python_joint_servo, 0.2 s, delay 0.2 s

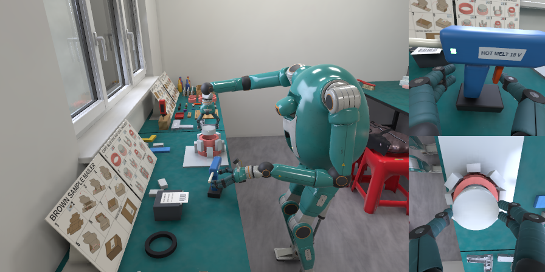R joints 69 52 -52 82 75 -94 40, 533 -254 176, 1 -1 -100, 100 0 1, 80, tips 0 -52 146, 12 45 147, -12 46 147. L joints 1 9 -10 107 7 -24 91, 508 179 86, 94 -20 -27, -21 -98 0, 77, tips 0 48 145, 12 -46 147, -12 -47 147. Torso joints 482. Base. Camera 541 1273 761, 1 -92 -39, -100 1 -4
right.servo_j([1.198, 0.905, -0.906, 1.426, 1.314, -1.644, 0.697])
right.gripper.move(0.080)
right.move_thumb(0.000, -0.052, 0.146)
right.move_index(0.012, 0.045, 0.147)
right.move_middle(-0.012, 0.046, 0.147)
left.servo_j([0.020, 0.161, -0.177, 1.866, 0.114, -0.410, 1.592])
left.gripper.move(0.077)
left.move_thumb(0.000, 0.048, 0.145)
left.move_index(0.012, -0.046, 0.147)
left.move_middle(-0.012, -0.047, 0.147)
torso.move(0.482)
base.move(0.000, 0.000, 0.000)

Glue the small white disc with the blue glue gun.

right.servo_j([1.167, 0.887, -0.922, 1.416, 1.277, -1.605, 0.696])
right.gripper.move(0.065)
right.move_thumb(0.000, -0.042, 0.146)
right.move_index(0.012, 0.036, 0.147)
right.move_middle(-0.012, 0.037, 0.147)
left.servo_j([0.020, 0.163, -0.177, 1.866, 0.116, -0.410, 1.592])
left.gripper.move(0.075)
left.move_thumb(0.000, 0.045, 0.145)
left.move_index(0.012, -0.047, 0.147)
left.move_middle(-0.012, -0.048, 0.147)
